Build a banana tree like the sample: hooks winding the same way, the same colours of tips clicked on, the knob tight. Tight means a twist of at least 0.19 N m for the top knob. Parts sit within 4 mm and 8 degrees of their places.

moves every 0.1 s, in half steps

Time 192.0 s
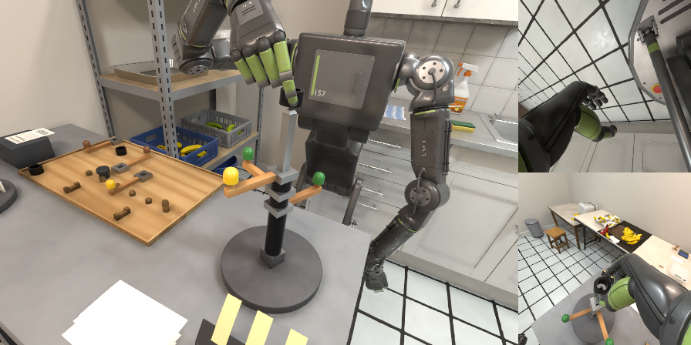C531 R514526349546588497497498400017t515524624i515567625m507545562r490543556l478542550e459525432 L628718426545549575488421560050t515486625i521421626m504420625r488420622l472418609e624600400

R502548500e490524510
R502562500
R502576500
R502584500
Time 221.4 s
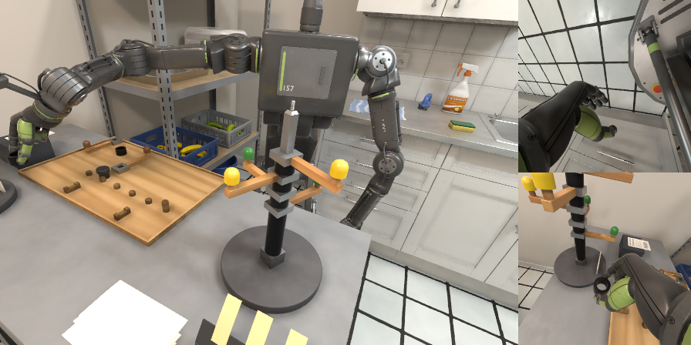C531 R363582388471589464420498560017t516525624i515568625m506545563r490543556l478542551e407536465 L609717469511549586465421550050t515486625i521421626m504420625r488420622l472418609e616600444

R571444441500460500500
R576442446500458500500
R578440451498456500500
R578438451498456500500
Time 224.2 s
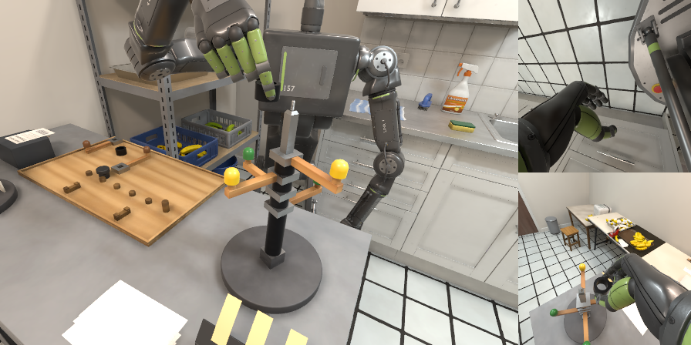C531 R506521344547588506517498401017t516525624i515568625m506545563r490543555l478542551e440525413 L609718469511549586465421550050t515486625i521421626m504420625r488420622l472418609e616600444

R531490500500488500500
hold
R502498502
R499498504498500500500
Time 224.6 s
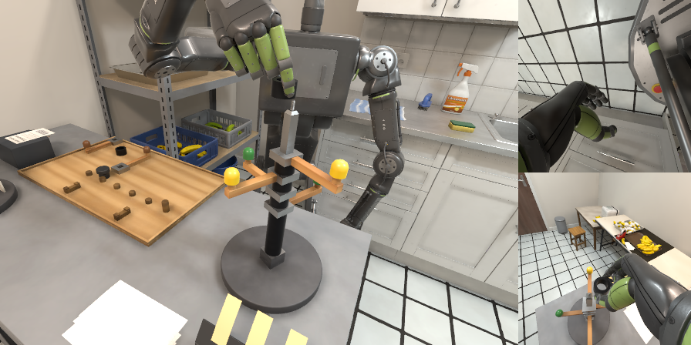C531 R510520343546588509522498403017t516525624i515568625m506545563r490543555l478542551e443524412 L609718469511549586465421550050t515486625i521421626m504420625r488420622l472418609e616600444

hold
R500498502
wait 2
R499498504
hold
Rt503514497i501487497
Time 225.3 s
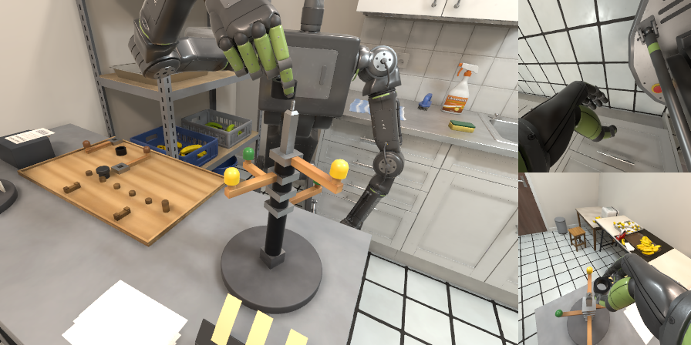C531 R510521344546588509522498403017t516525624i515568625m506545563r490543555l478542551e443524412 L609718469511549586465421550050t515486625i521421626m504420625r488420622l472418609e616600444

R499498504
hold
hold
R505498507
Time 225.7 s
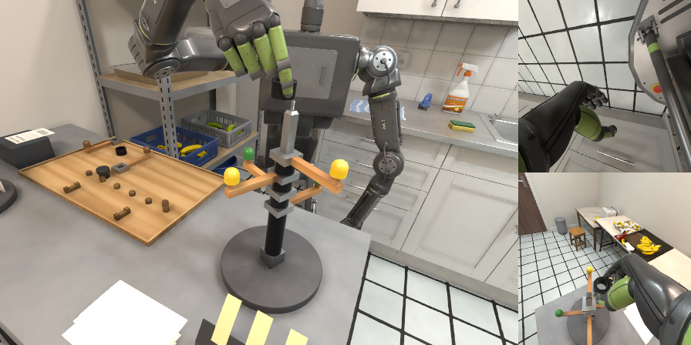C531 R510521344546588509522498403017t517525624i515569625m506545563r490543555l478542551e443524412 L609718469511549586465421550050t515486625i521421626m504420625r488420622l472418609e616600444

R512500513t500513497
R516502520498500500500
R522506523
R518510520
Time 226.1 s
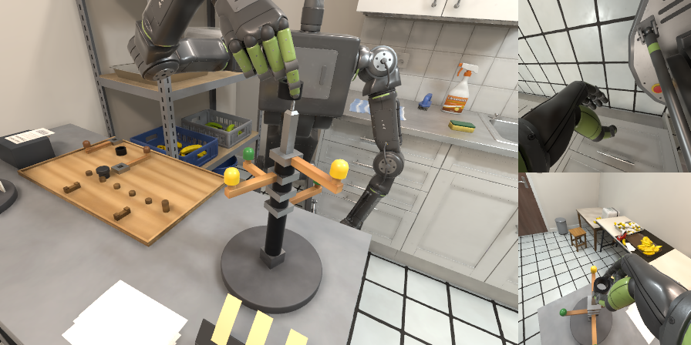C531 R513522347547588508522497403016t517525624i515569625m506545563r490543555l478542551e442525412 L609718469511549586465421550050t515486625i521421626m504420625r488420622l472418609e616600444

R512518513
R505526507
R501532504
R500546502
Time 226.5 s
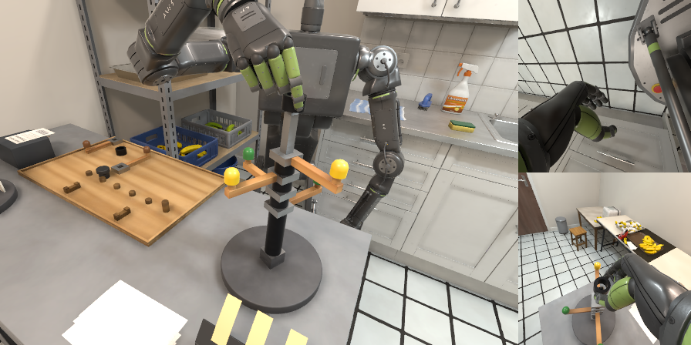C531 R515526348547588508522497403016t517525624i515569625m506545563r490543555l478542551e441529413 L609718469511549586465421550050t515486625i521421626m504420625r488420622l472418609e616600444

R500560500
R500566500
R500562502500500502500
R500546502t499513497
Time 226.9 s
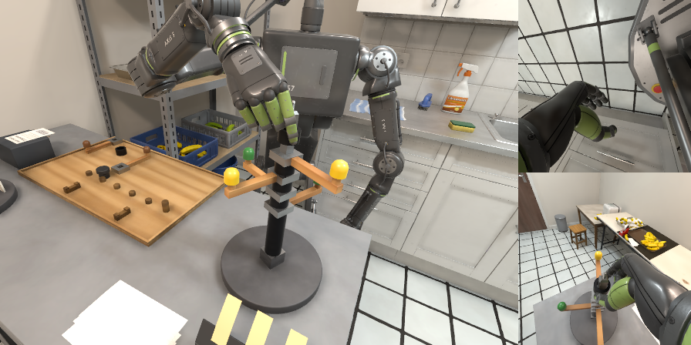C531 R514540348546588508522497403017t517525624i515569625m506545563r490543555l478542551e438537415 L609718469511549586465421550050t515486625i521421626m504420625r488420622l472418609e616600444

R500526502t499511497i502488497
R502508502t500505499i501495499
R502500502t501499500i500501500
Rt501497500i500503500
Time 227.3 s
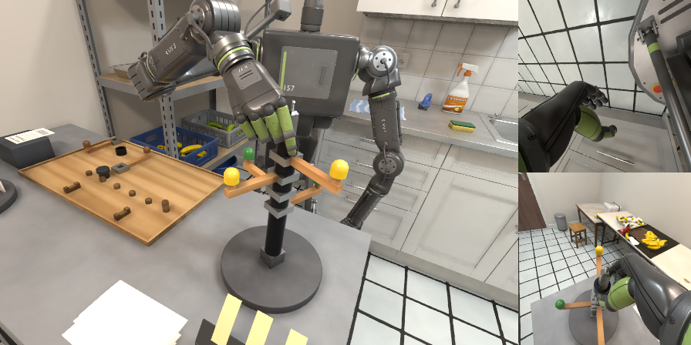C531 R515545348546588508522497403017t516525624i515569625m506545563r490543555l478542551e438539416 L609718469511550586465421550050t515486625i521421626m504420625r488420622l472418609e616600444

Rt501495500i500504500
Rt500491500i500509500m500499504r500498504l500499503
Rt499493500i500507500m500499507r500499503
Rt499496500m500498507r500498507l501498506
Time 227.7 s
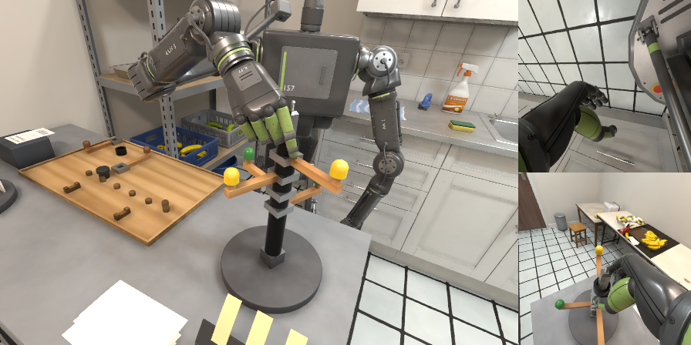C531 R514545348546589508522497403029t516516624i515578625m506544567r490542558l478541553e438539416 L609718469511549586465421550050t515486625i521421626m504420625r488420622l472418609e616600444

R500496502498500500500m500500506r500499504l500499503
Rm500500504l500500503
Rm500501503r500500502l500500502
hold
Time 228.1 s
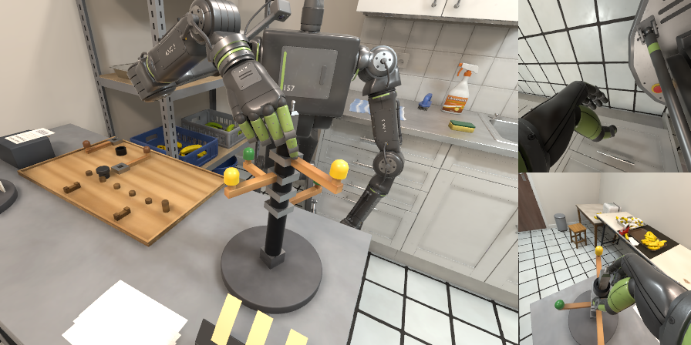C531 R514545348546588507522496403031t516515624i515579625m506544574r490541563l478540558e438539416 L609718469511549586465421550050t515486625i521421626m504420625r488420622l472418609e616600444

Rr500500502
R502496502r500500502l501500501
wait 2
Rr500499501l500499501
Rt499497500i500503500
R495490503
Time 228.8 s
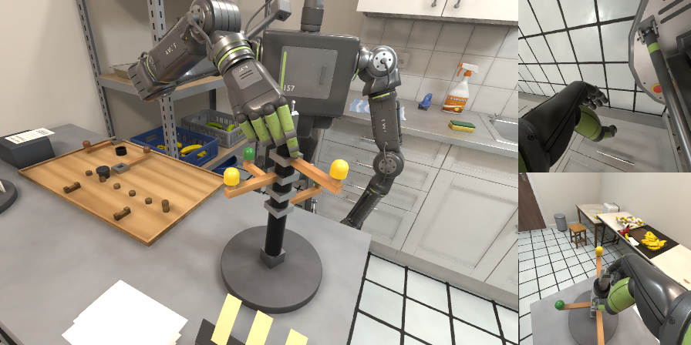C531 R515545348546588507522496403032t515515624i515579625m506544574r490540566l478539560e438539416 L609718469511549586465421550050t515486625i521421626m504420625r488420622l472418609e616600444

R489480502
R480464500t500499500
R472452498
R459452502502506500500e486470507
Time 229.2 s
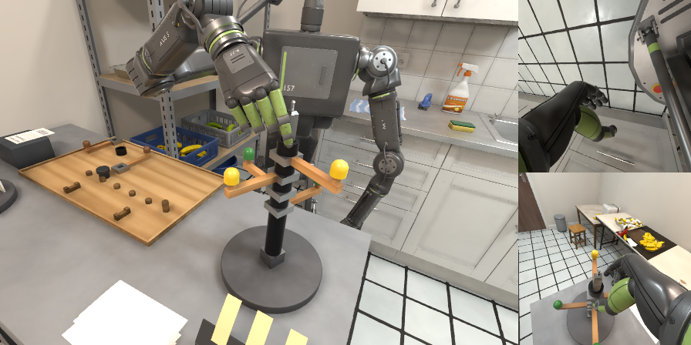C531 R511539348546589507522496403035t515512624i515581625m506544574r490540566l478539560e437536416 L609718469511549586465421550050t515486625i521421626m504420625r488420622l472418609e616600444

R443460507502514500500e476472516
R428480514502522502500e461488533
R416502521501530504500e450502547
R405522525503538505500e443506558
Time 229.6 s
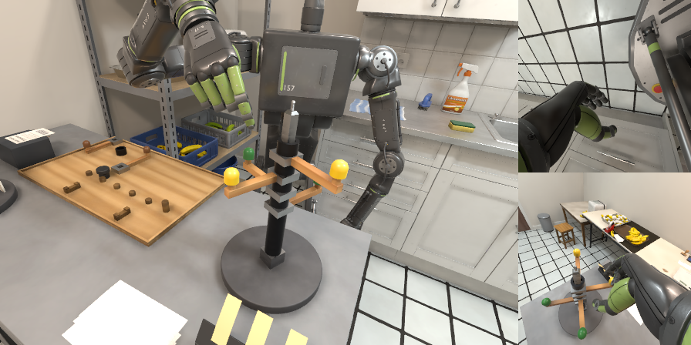C531 R496534349545589501506498400035t515512624i515582625m506544574r490540566l478539560e429532423 L609718469511550586465421550050t515486625i521421626m504420625r488420622l472418609e616600444

R403532527503540505500
R400538528505542505500
R402536529505542505500
R402538529505542505500
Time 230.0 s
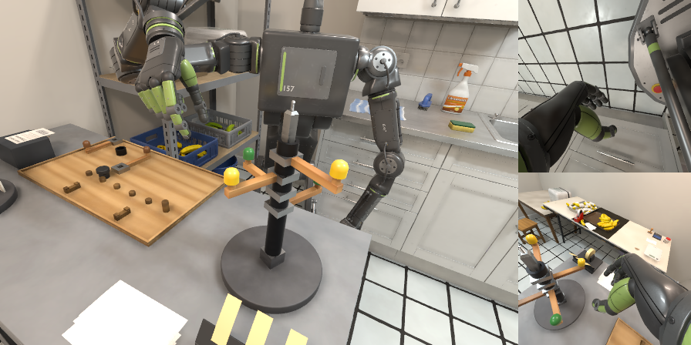C531 R476541354542590491479500402035t515512624i515582625m506544574r490540566l478539560e418534437 L609717469511550586465421550050t515486625i521421626m504420625r488420622l472418609e617600444

R402536529503542505500
R402536529503542505500
R404536529505542507500
R404538529505542507500
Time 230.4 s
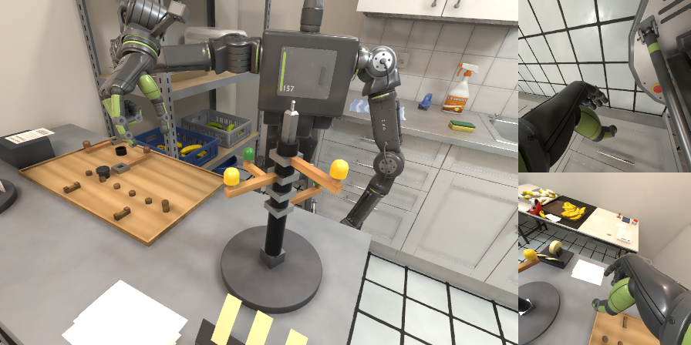C531 R452551360533592481446502416035t515512624i515582625m506544574r490540566l478539560e411535451 L609717469511550586465421550050t515486625i521421626m504420625r488420622l472418609e617600444

R405538527505542505500
R405536527503542505500e486492546
R403536527503544505500e490492541
R402536529505544505500e490492537
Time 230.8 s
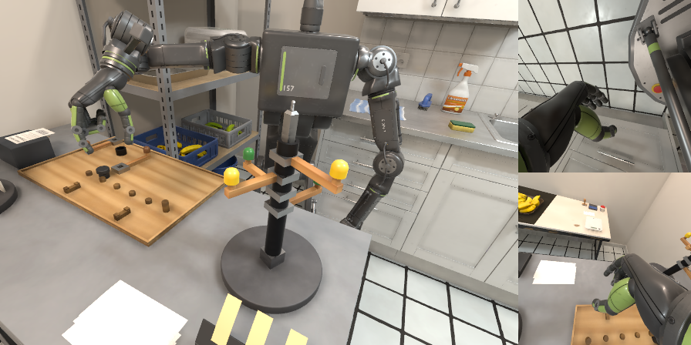C531 R429559365523594474422502438035t515512624i515582625m506544574r490540566l478539560e408534461 L609717469511549586465421550050t515486625i521421626m504420625r488420622l472418609e616600444

R405536527505542505500
R405536527503542507500
R406536528503542507500
R415532525505538505500
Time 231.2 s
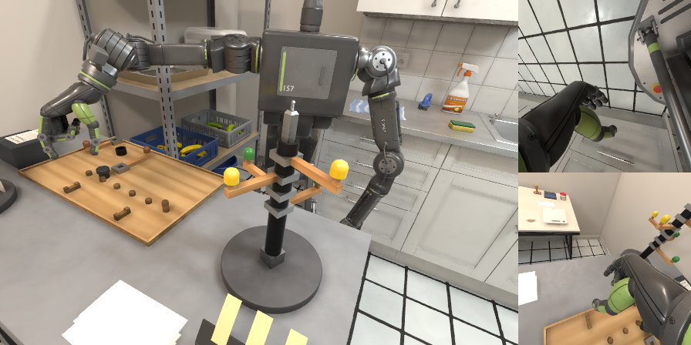C531 R408568371511595472406500466035t515512624i515582625m506544574r490540566l478539560e406534467 L609717469511549586465421550050t515486625i521421626m504420625r488420622l472418609e616600444

R424528521503534505500
R446520513501526504500
R465512511502516502500
R484504507502508502500
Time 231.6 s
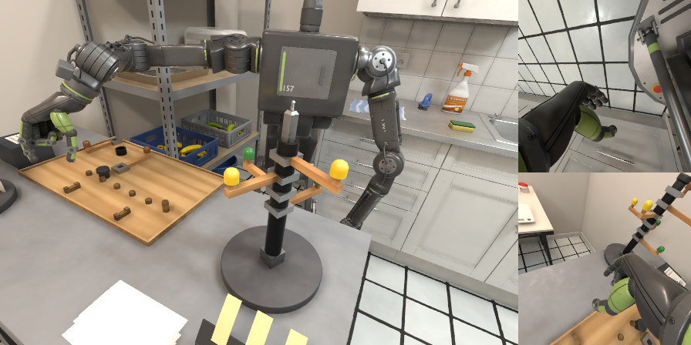C531 R394573374503596472401499485035t515512624i515582625m506544574r490540566l478539560e406534468 L609717469511550586465421550050t515486625i521421626m504420625r488420622l472418609e616600444

hold
hold
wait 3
R504496501
hold
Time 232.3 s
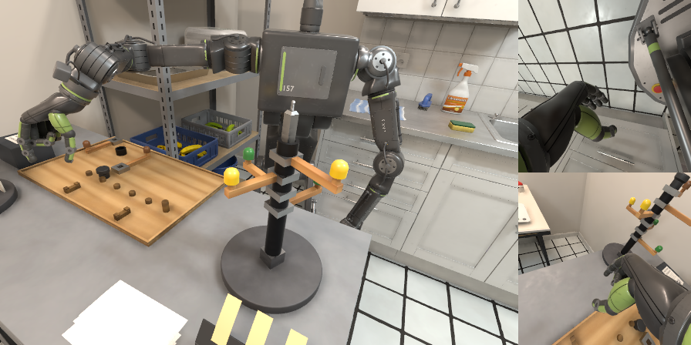C531 R394574374502596472401498486035t515512624i515582625m506544574r490540566l478539560e406534467 L609717469511549586465421550050t515486625i521421626m504420625r488420622l472418609e617600444

R504496501
hold
hold
B501502499
B503510494
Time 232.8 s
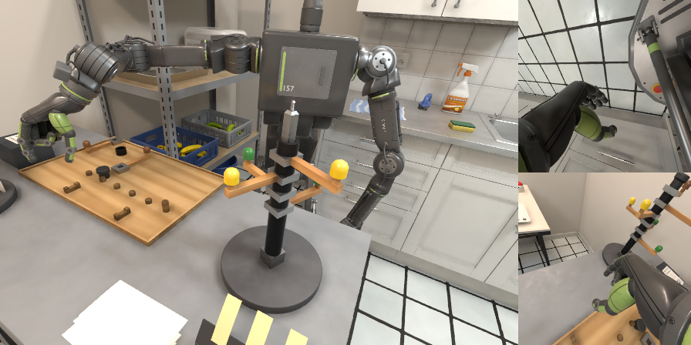C531 R394573374502596472401498486035t515512624i515582625m506544574r490540566l478539560e407534467 L609717469511550586465421550050t515486625i521421626m504420625r488420622l472418609e617600444

B506521485
B510534477
B514545470
B516553465
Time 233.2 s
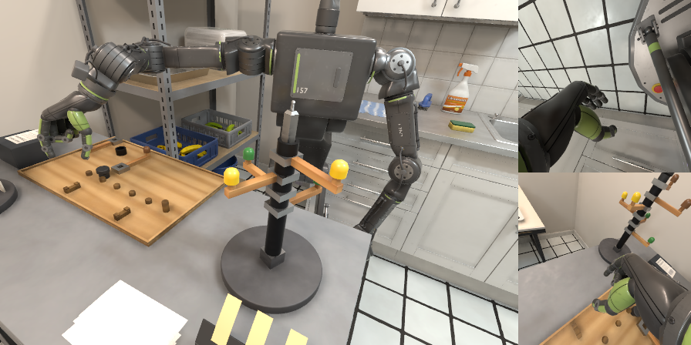C531 R400573379500596472400498492035t515512624i515582625m506544574r490540566l478539560e419534470 L621717460517550585468421552050t515486625i521421626m504420625r488420622l472418609e627600434

B518558461
R498500500 B519559460
B519558461
B518554463
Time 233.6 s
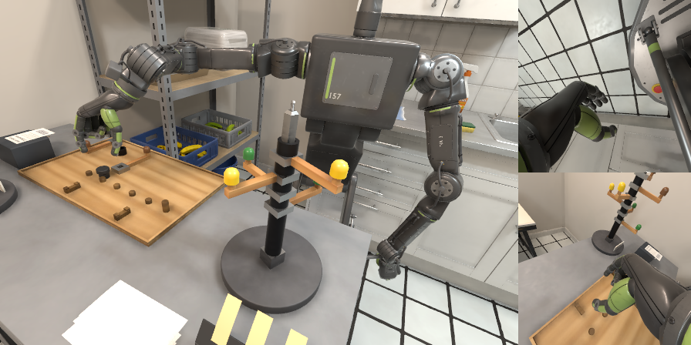C531 R414573385497596472400498504035t515512624i515582625m506544574r490540566l478539560e442534475 L642718440526550583474421556050t515486625i521421626m504420625r488420622l472418609e645600413

B515549467
B512540473
B509529480
B505517488
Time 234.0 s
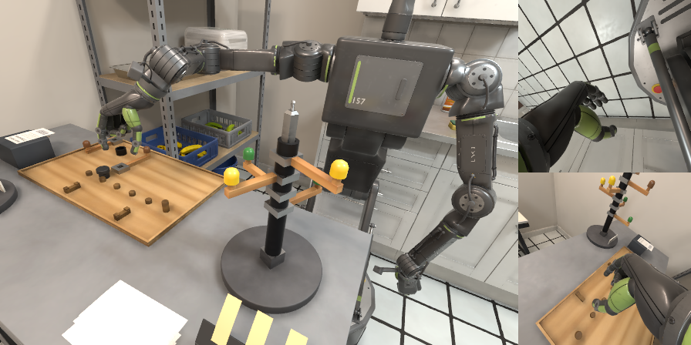C531 R424573389494596473401497513035t515512624i515582625m506544574r490540566l478539560e459534476 L656718423533549580480421557050t515486625i521421626m504420625r488420622l472418609e656600397

hold
hold
hold
hold
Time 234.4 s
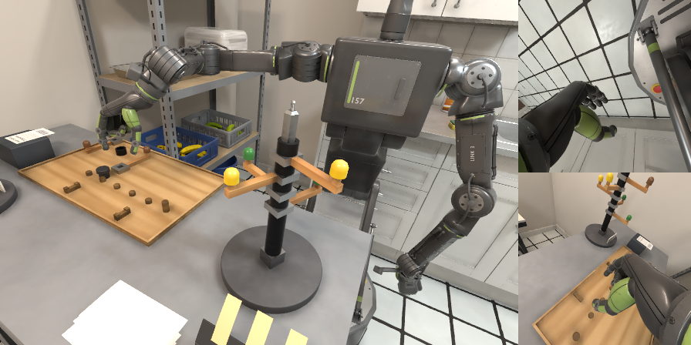C531 R423574391495596473401498513035t515512624i515582625m506544574r490540566l478539560e461534476 L656717423534550580479421558050t515486625i521421626m504420625r488420622l472418609e656600396

hold
hold
hold
hold
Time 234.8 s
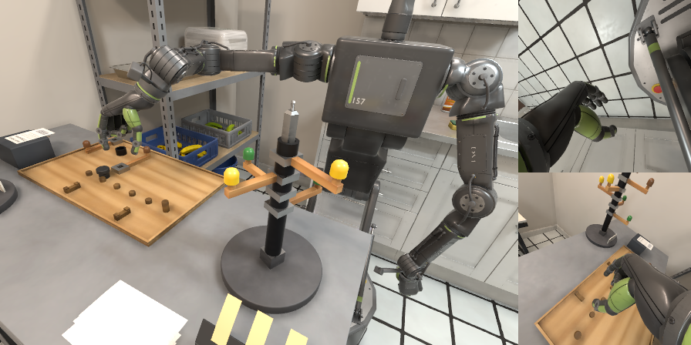C531 R424573390494596473401498513035t515512624i515582625m506544574r490540566l478539560e461534476 L656718423534549580480421558050t515486625i521421626m504420625r488420622l472418609e656600396

hold
R494500511500502500500
R485502521500504500500
R472508539500508500500
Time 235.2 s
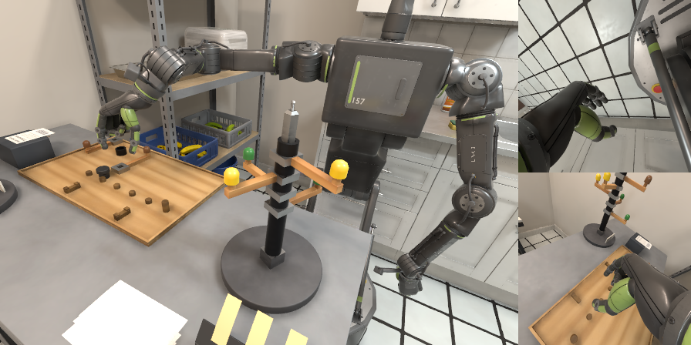C531 R421574393494596473401498515035t515512624i515582625m506544574r490540566l478539560e461534477 L656717423534549580480421558050t515486625i521421626m504420625r488420622l472418609e656600396

R458514557502510500500
R444520572502512500500
R437522579500514500500
R434522582500516500500
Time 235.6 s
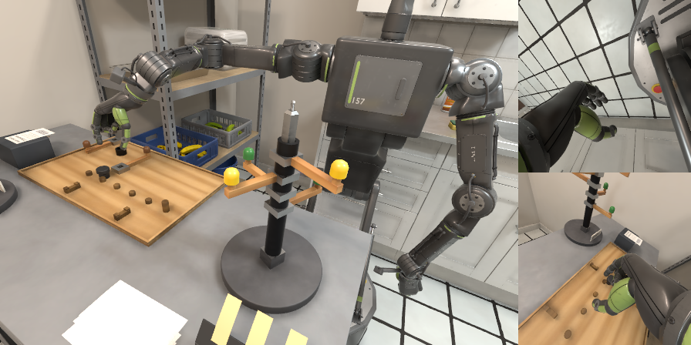C531 R410579406492596474403498524035t515512624i515582625m506544574r490540566l478539560e462531486 L656717423534550580480421558050t515486625i521421626m504420625r488420622l472418609e656600396

R436522585502516500500
R434522584502516500500
R434522582502516500500
R434522582502516500500
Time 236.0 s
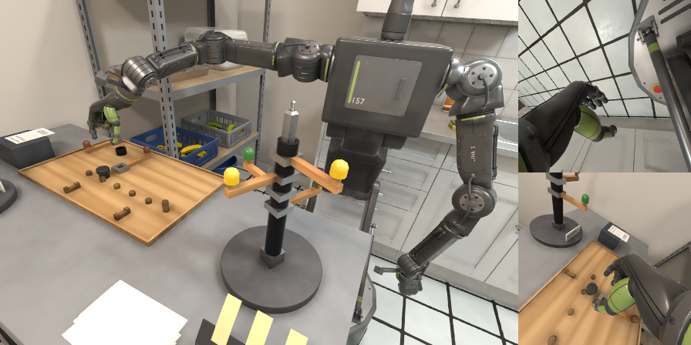C531 R394584424489597476406498535035t515512624i515582625m506544574r490540566l478539560e464527491 L656717423534550580480421558050t515486625i521421626m504420625r488420622l472418609e656600396

R434522582502516500500
R434522582502514500500
R436524583502516500500
R440524584502516500500
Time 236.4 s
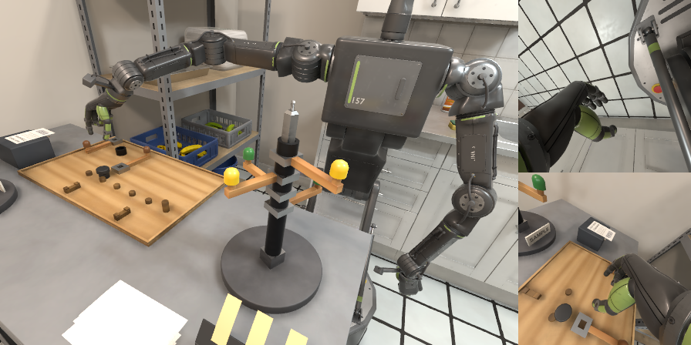C531 R379590443487597479411498546035t515512624i515582625m506544574r490540566l478539560e464527492 L656717423534550580480421558050t515486625i521421626m504420625r488420622l472418609e656600396

R448522585502516500500
R463520590502516500500
R478520596502516500500
R493520603502516500500
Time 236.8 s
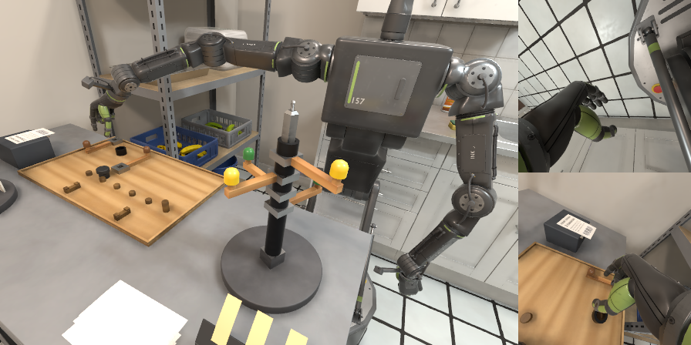C531 R370596465485597482418498557035t515512624i515582625m506544574r490540566l478539560e464528492 L656717423534550580480421558050t515486625i521421626m504420625r488420622l472418609e656600396

R503520605502516500500
R509516594500514500500
R508514579500510500500
R507510557502508500500
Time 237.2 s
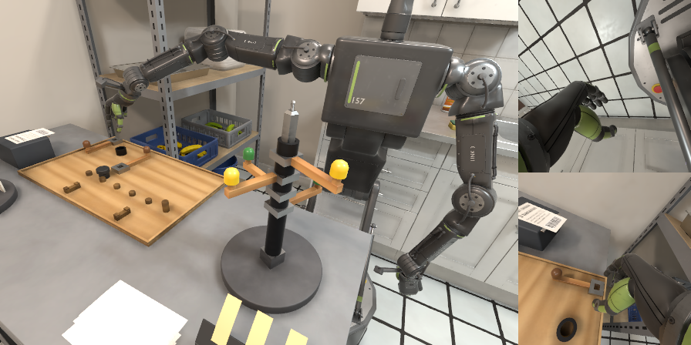C531 R371601484484597484424498565035t515512624i515582625m506544574r490540566l478539560e466524496 L656717423534550580480421558050t515486625i521421626m504420625r488420622l472418609e657600396

R505506534502506500500
R503500515
R503498505
hold
hold
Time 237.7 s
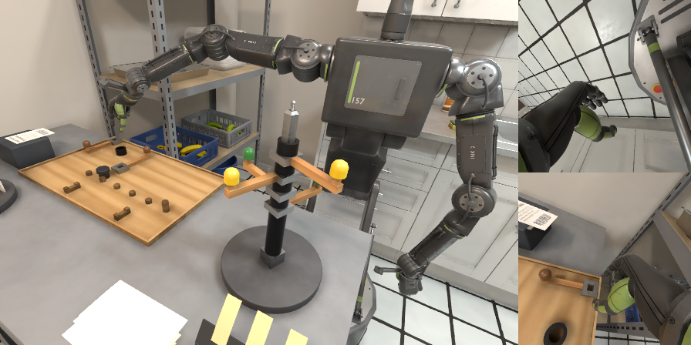C531 R371601488483597484425498566035t515512624i515582625m506544574r490540566l478539560e466523496 L656717423534550580480421558050t515486625i521421626m504420625r488420622l472418609e657600396

hold
hold
hold
R501498496
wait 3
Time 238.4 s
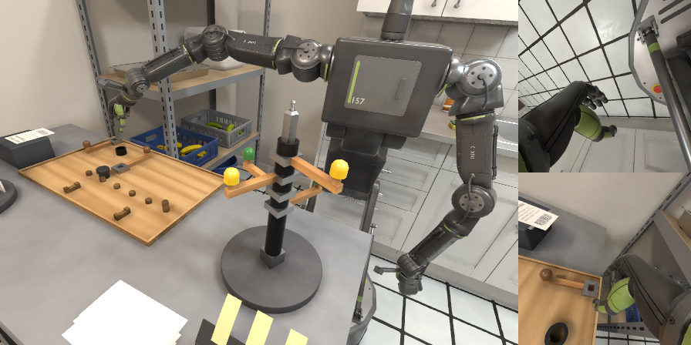C531 R371602487483597484425498566035t515512624i515582625m506544574r490540566l478539560e466524496 L656717423534550580480421558050t515486625i521421626m504420625r488420622l472418609e656600396

R500504498
R498514498
R495530495
R491540492
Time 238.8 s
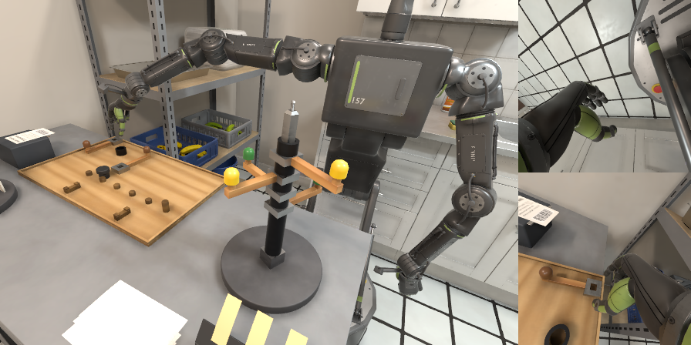C531 R370607487483597484425498566035t515512624i515582625m506544574r490540566l478539560e465527494 L656717423534550580480421558050t515486625i521421626m504420625r488420622l472418609e656600396

R491542492
R493536494500502500500
R495524497
R498514498t500505500i500495500
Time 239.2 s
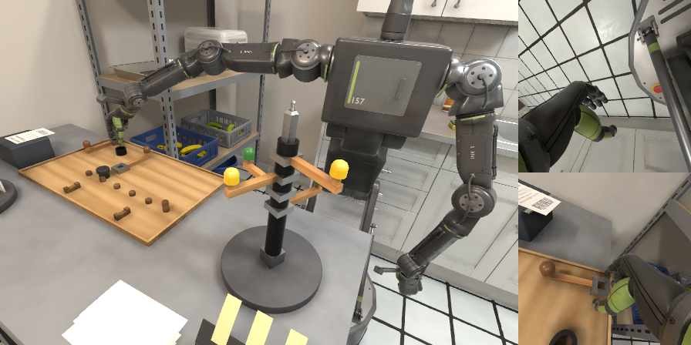C531 R368614486484597484425498567035t515512624i515582625m506544574r490540566l478539560e463534488 L656717423534550580480421558050t515486625i521421626m504420625r488420622l472418609e656600396

R502506498
R502502498t500505500i500495500
Rt500504500i500495500
R502496498t500504500i500495500
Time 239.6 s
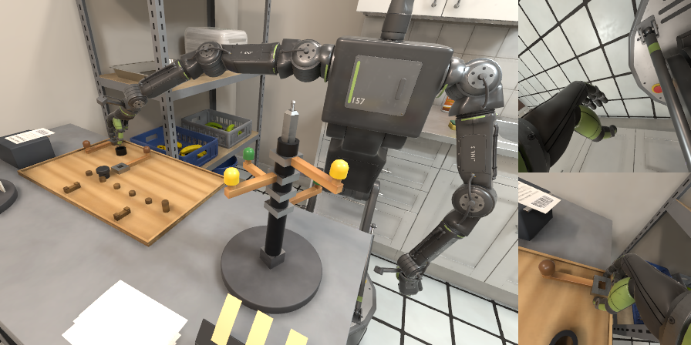C531 R368615486483597484425498567027t515517624i515575625m506544574r490540566l478539560e463535488 L656717423534550580480421558050t515486625i521421626m504420625r488420622l472418609e657600396

Rt500504500i500495500
R502498500t500504500i500501500
Rt500501500i500499500
R502498498t501511498i502488498m500500499r500500499l501500499
Rt502521495i503477494m500500497r500500497l501500497
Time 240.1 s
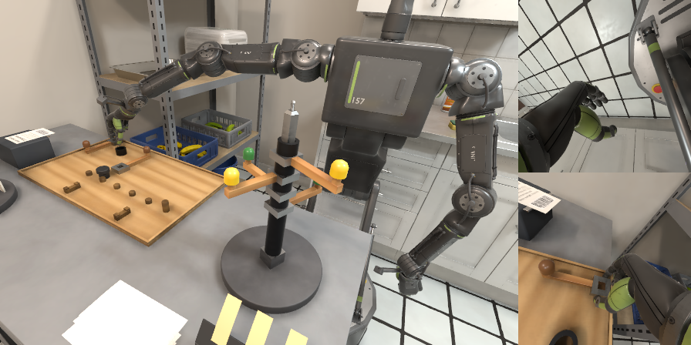C531 R368615486483597484425498567023t515520624i515573625m507544574r490540566l479539560e463535488 L656717423534550580480421558050t515486625i521421626m504420625r488420622l472418609e657600396

Rt502528492i504472491
Rm500500497r500500497l501500497
R502492500t503529492i504473491m500500497r500500497l501501497
R502482498m500500497r500500497
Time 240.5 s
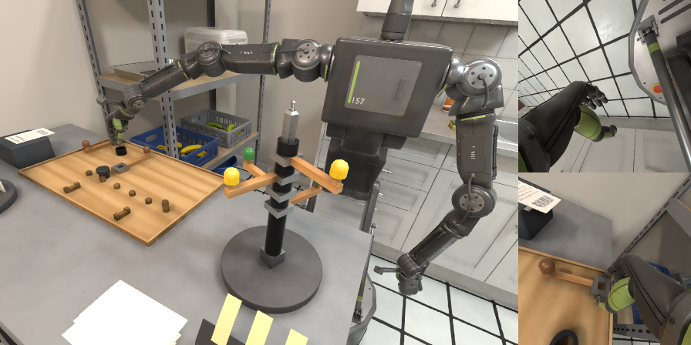C531 R368615485484597484425498567021t515521624i516571625m507544570r490540562l479539556e463535488 L656717423534550580480421558050t515486625i521421626m504420625r488420622l472418609e656600396

R505464497t502521495i502480495m500500497r500500497l500500498
R509448494502498500500t501512497i500487497m500500497r500500497l500500498
R517436485500490500500t501514497i500486497m500500497l500500498
R530432472500484500500t501517496i501483495m500500497r500501498l500501498e519450549
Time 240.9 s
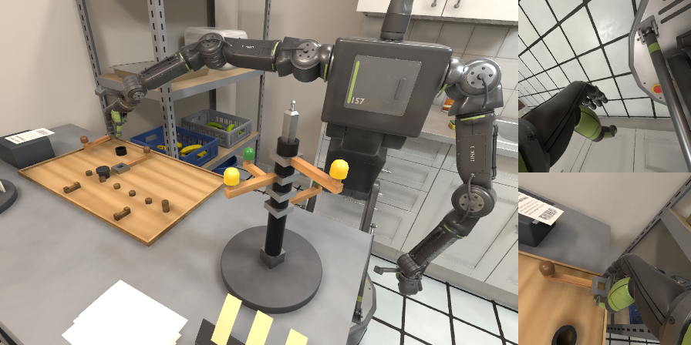C531 R369605484484597484423498564022t515521624i515571625m507544566r491540558l479540553e465528493 L656717423534550580480421558050t515486625i521421626m504420625r488420622l472418609e657600396

R546436456500476500500t502520495i502480494m500500497
R559446443500470500500t502523494i503477493m500501498l500501499
R567452434500464500500t502526493i504475493r499501499l500501499
R572456427498462500500t503529491i505473491
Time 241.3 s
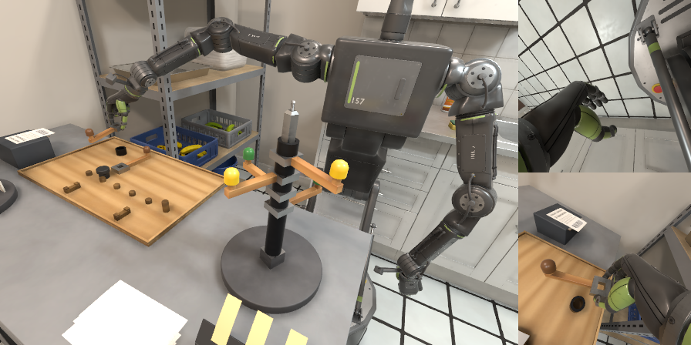C531 R381593472487597482412497547022t516521624i514571625m507545563r490541557l479541551e471516504 L656717423534550580480421558050t515486625i521421626m504420625r488420622l472418609e657600396

R572458427498460498500t502529491r499501499l500501499
R572460427500460498500r500502499
R573458425500460500500t502528492
R573458425498460500500
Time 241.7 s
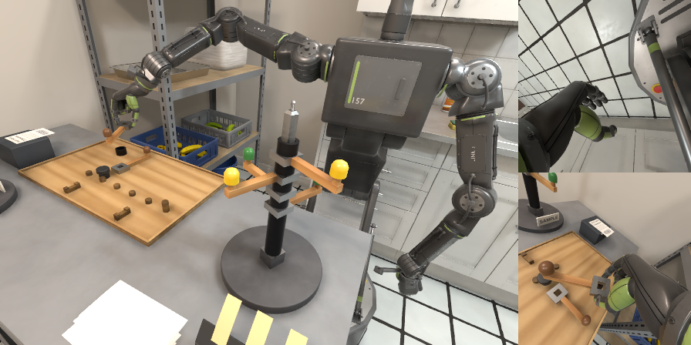C531 R396585457493598479402497519021t515521624i516571625m507545563r490543556l478542551e477509510 L656717423534550580480421558050t515486625i521421626m504420625r488420622l472418609e657600396

R572458427498460498500
R572458427500462498500
R573458425500462500500
R573458425498460500500
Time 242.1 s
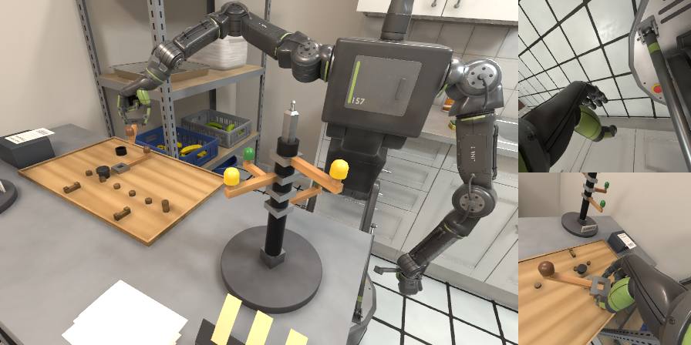C531 R412576441499598478401497490021t515521624i516571625m507545563r490543556l478542551e480505513 L656717423534550580480421558050t515486625i521421626m504420625r488420622l472418609e657600396

R572458427498460498500
R570458427500462498500e498506502
R570458427500462500500
R573458425500460500500t504528492
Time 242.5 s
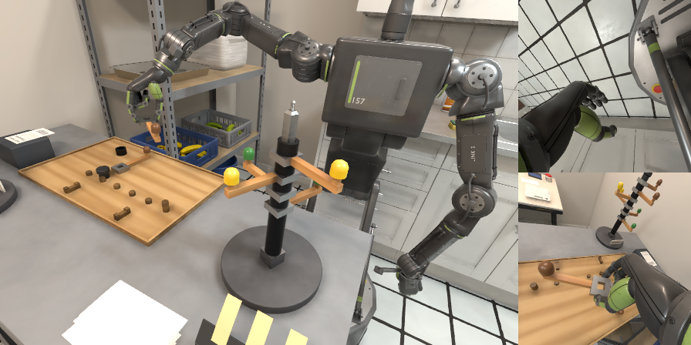C531 R428567425506598479408497461021t515521624i516571625m507545563r490543556l478542551e480505513 L656717423534550580480421558050t515486625i521421626m504420625r488420622l472418609e656600396

R572458427500462500500
R572458427498462500500
R572458427498462498500
R573458425500460498500
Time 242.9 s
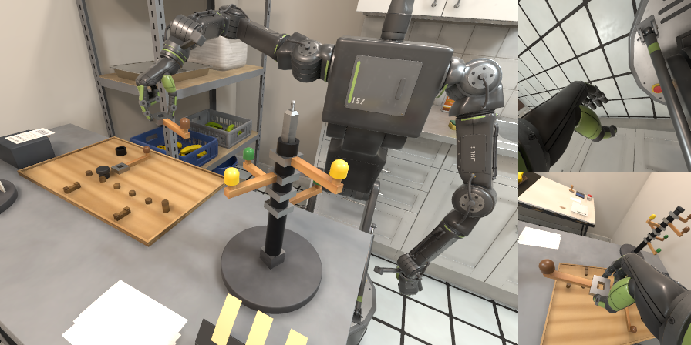C531 R443559410512597481423497436021t517521624i516571625m507545563r490543556l478542551e475509509 L656717423534550580480421558050t515486625i521421626m504420625r488420622l472418609e656600396

R573458425500462500500
R573458425498462500500
R572460427498462500500
R572460427500462498500
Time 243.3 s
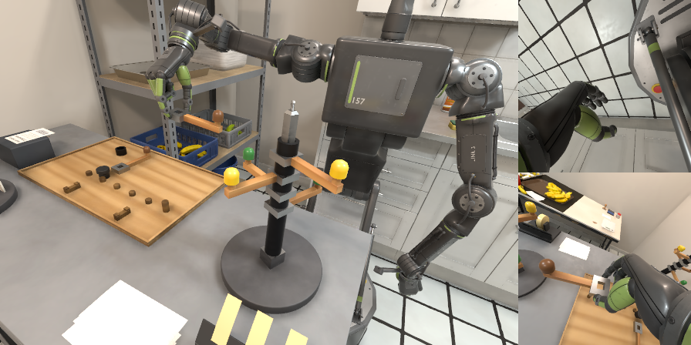C531 R457551396516598485442497419021t517521624i516571625m507545563r490543556l478542551e466520496 L656717423534550580480421558050t515486625i521421626m504420625r488420622l472418609e656600396

R572458427500462498500
R573458425500462500500e475580366
R573458425500462500500
R575456426500462500500
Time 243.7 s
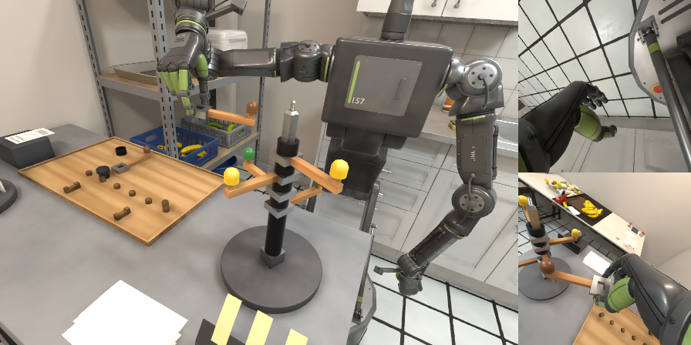C531 R474541378520598492471498404021t517521624i516571625m507545563r490543556l478542551e460537468 L656717423534549580480421558050t515486625i521421626m504420625r488420622l472418609e656600396

R576458428500462500500
R576458428498460500500
R576458428498462500500
R576458428500462500500
